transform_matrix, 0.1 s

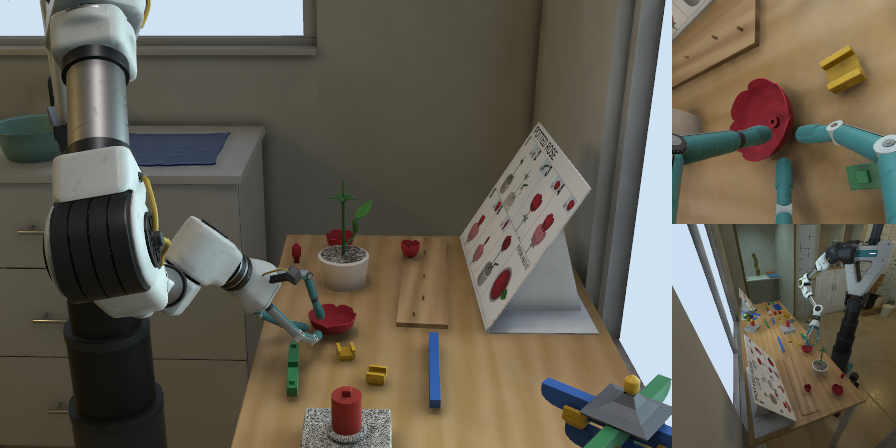R 320 -143 31, 67 25 -69, -65 -24 -72, 25, tips 0 -19 199, 16 9 199, -16 10 199. Base. Camera -98 -1296 699, 35 86 -37, 93 -37 -1
matrix: 0.349 -0.651 0.674 0.320 -0.937 -0.241 0.253 -0.143 -0.002 -0.720 -0.694 0.031; gripper: 0.025; thumb: 0.000 -0.019 0.199; index: 0.016 0.009 0.199; middle: -0.016 0.010 0.199
base: 0.000 0.000 0.000

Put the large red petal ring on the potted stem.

matrix: 0.349 -0.652 0.673 0.326 -0.937 -0.241 0.253 -0.141 -0.002 -0.719 -0.695 0.020; middle: -0.017 0.010 0.199
